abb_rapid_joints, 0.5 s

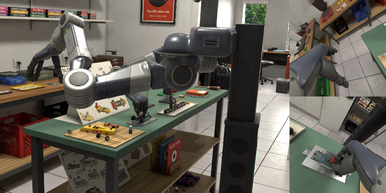R joints 45 91 -113 76 111 -104 -138, 394 -324 47, -3 -22 -98, -99 17 0, 7, tips 15 31 124, 16 61 125, 7 45 62, -10 42 56, -22 41 51. L joints 32 83 -52 86 52 -99 37, 585 176 276, 0 0 -100, -100 0 0, 96, tips 15 12 123, 21 -106 124, 4 -106 125, -13 -107 122, -28 -104 102. Torso joints 588. Base. Camera -180 1237 499, 33 -92 -21, -94 -34 4
T_ROB_R: MoveAbsJ [45.0,91.3,-113.2,75.7,111.4,-103.7,-138.3], vmax, fine, tool0;
T_ROB_R: g_MoveTo 7.2;
T_ROB_R: Set_thumb [15.1,30.7,124.3];
T_ROB_R: Set_index [15.6,60.5,125.2];
T_ROB_R: Set_middle [6.5,45.4,62.4];
T_ROB_R: Set_ring [-9.7,42.1,56.5];
T_ROB_R: Set_little [-21.7,41.3,51.2];
T_ROB_L: MoveAbsJ [32.0,83.4,-52.3,85.9,51.8,-98.8,37.0], vmax, fine, tool0;
T_ROB_L: g_MoveTo 96.0;
T_ROB_L: Set_thumb [15.1,12.0,123.1];
T_ROB_L: Set_index [21.1,-105.7,124.2];
T_ROB_L: Set_middle [4.0,-106.2,125.3];
T_ROB_L: Set_ring [-12.5,-106.9,121.5];
T_ROB_L: Set_little [-28.1,-104.4,102.2];
Set_torso [588.4];
Set_base [0.0,0.0,0.0];

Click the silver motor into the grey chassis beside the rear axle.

T_ROB_R: MoveAbsJ [42.3,92.0,-114.2,75.8,110.4,-105.3,-133.8], vmax, fine, tool0;
T_ROB_R: g_MoveTo 0.0;
T_ROB_R: Set_thumb [16.4,44.6,120.3];
T_ROB_R: Set_index [17.7,47.5,120.4];
T_ROB_R: Set_middle [6.5,45.4,62.3];
T_ROB_R: Set_ring [-10.6,42.8,55.7];
T_ROB_R: Set_little [-21.6,42.1,51.3];
T_ROB_L: MoveAbsJ [32.1,83.4,-52.3,86.0,51.8,-98.9,37.0], vmax, fine, tool0;
